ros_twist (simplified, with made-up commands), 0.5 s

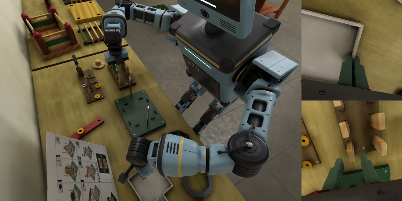R 439 -277 943, 0 0 -100, -100 9 0, 32. L 597 206 839, 0 0 -100, 9 -100 0, 3. Base. Camera 687 383 1566, -36 -50 -79, -83 55 3

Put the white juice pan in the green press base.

right_twist: {linear: {x: 0.000, y: 0.000, z: 0.000}, angular: {x: 0.00, y: 0.00, z: 0.00}}
right_gripper: {position: 0.032}
left_twist: {linear: {x: -0.019, y: -0.056, z: 0.119}, angular: {x: 0.00, y: 0.00, z: 0.30}}
left_gripper: {position: 0.000}
cmd_vel: {linear: {x: 0.000, y: 0.000}, angular: {z: 0.000}}
